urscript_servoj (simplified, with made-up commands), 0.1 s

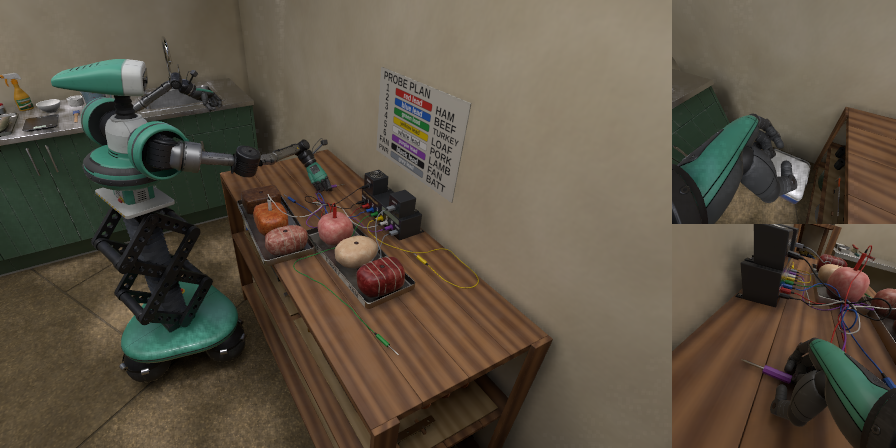R joints 74 26 -72 40 29 -91 142, 651 -421 -4, 36 -20 -91, -47 -88 0, 11, tips 18 28 106, 17 66 107, 6 43 74, -10 41 66, -21 39 60. L joints 53 61 -27 117 64 -74 73, 537 210 244, 17 -57 -81, -94 -33 3, 11, tips 18 -29 106, 17 -66 108, 6 -44 74, -10 -40 66, -22 -40 59. Torso joints 264. Base. Camera -492 -1502 905, 60 55 -57, 67 -74 0
right: servoj([1.2951, 0.4598, -1.2542, 0.6996, 0.5056, -1.5890, 2.4793])
right: rq_move(225)
right: set_thumb([0.018, 0.028, 0.106])
right: set_index([0.017, 0.066, 0.107])
right: set_middle([0.006, 0.043, 0.074])
right: set_ring([-0.010, 0.041, 0.066])
right: set_little([-0.021, 0.039, 0.060])
left: servoj([0.9217, 1.0604, -0.4647, 2.0378, 1.1216, -1.2969, 1.2664])
left: rq_move(226)
left: set_thumb([0.018, -0.029, 0.106])
left: set_index([0.017, -0.066, 0.108])
left: set_middle([0.006, -0.044, 0.074])
left: set_ring([-0.010, -0.040, 0.066])
left: set_little([-0.022, -0.040, 0.059])
set_torso([0.264])
set_base([0.000, 0.000, 0.0000])

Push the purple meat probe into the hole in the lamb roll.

right: servoj([1.2940, 0.4512, -1.2557, 0.6828, 0.5057, -1.5813, 2.4760])
right: rq_move(230)
right: set_thumb([0.017, 0.030, 0.107])
right: set_index([0.017, 0.064, 0.108])
left: servoj([0.9253, 1.0565, -0.4674, 2.0353, 1.1194, -1.2995, 1.2661])
left: rq_move(225)
left: set_little([-0.021, -0.039, 0.059])
set_base([0.000, 0.000, 0.0001])
